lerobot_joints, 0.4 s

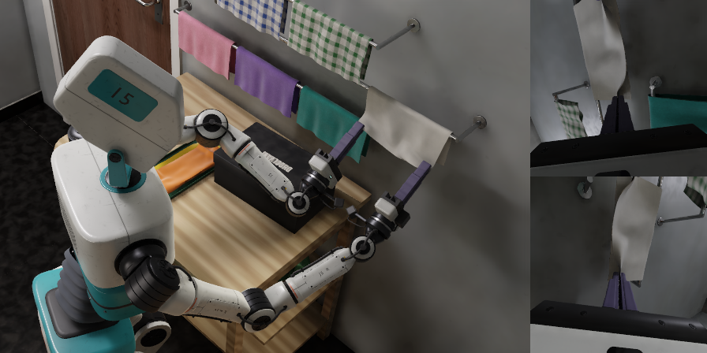R joints 46 4 -2 66 -60 20 -17, 781 -182 328, 81 31 50, -46 -18 87, 3. L joints 93 -10 -120 57 -10 -96 23, 706 12 327, 81 31 50, 47 18 -86, 2. Torso joints 280. Base. Camera -192 -1093 1480, 36 62 -70, 90 -44 7
{"right_j1.pos": 46.1, "right_j2.pos": 3.8, "right_j3.pos": -1.8, "right_j4.pos": 66.4, "right_j5.pos": -59.5, "right_j6.pos": 20.1, "right_j7.pos": -16.8, "right_grip.pos": 2, "left_j1.pos": 92.9, "left_j2.pos": -10.0, "left_j3.pos": -119.6, "left_j4.pos": 57.3, "left_j5.pos": -10.4, "left_j6.pos": -96.2, "left_j7.pos": 23.4, "left_grip.pos": 2, "t1.pos": 280.4, "forward.pos": 0.0, "left.pos": 0.0, "turn_left.pos": 0.0}

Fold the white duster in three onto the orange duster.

{"right_j1.pos": 46.0, "right_j2.pos": 3.9, "right_j3.pos": -1.7, "right_j4.pos": 66.4, "right_j5.pos": -59.5, "right_j6.pos": 20.2, "right_j7.pos": -16.7, "right_grip.pos": 5, "left_j1.pos": 93.0, "left_j2.pos": -9.9, "left_j3.pos": -119.5, "left_j4.pos": 57.5, "left_j5.pos": -10.4, "left_j6.pos": -96.4, "left_j7.pos": 23.4, "left_grip.pos": 0, "t1.pos": 280.4, "forward.pos": 0.0, "left.pos": 0.0, "turn_left.pos": 0.0}
